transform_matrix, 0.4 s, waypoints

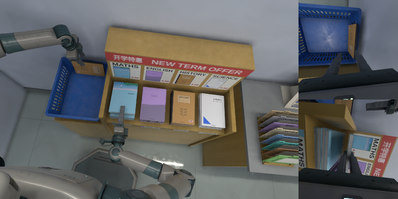R 479 -82 231, 97 14 -22, 21 3 98, 12. L 707 220 271, 14 -6 -99, 95 29 11, 51. Base. Camera 194 -207 1248, 35 -1 -94, 21 -97 9
right matrix: -0.146 0.213 0.966 0.479 0.989 0.032 0.143 -0.082 -0.001 0.977 -0.215 0.231; gripper: 0.012
left matrix: -0.282 0.950 0.136 0.707 0.955 0.292 -0.059 0.220 -0.095 0.114 -0.989 0.271; gripper: 0.051
base: 0.000 0.000 0.000

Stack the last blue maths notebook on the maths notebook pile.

right matrix: -0.135 0.221 0.966 0.480 0.991 0.032 0.131 -0.076 -0.001 0.975 -0.224 0.228; gripper: 0.000
left matrix: -0.329 0.921 0.207 0.722 0.944 0.322 0.066 0.238 -0.006 0.217 -0.976 0.206
base: 0.000 0.000 0.001
